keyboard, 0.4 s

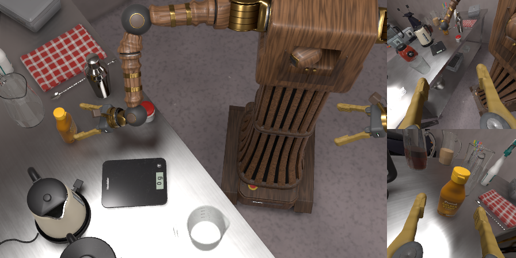R -377 1518 753, -92 39 8, 8 -1 100, 100. L 419 1301 636, -85 51 15, 20 5 98, 100. Camera 1642, 0 90 43, 100 0 0

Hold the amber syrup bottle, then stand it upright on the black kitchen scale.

R> a2 f3 w1 e1
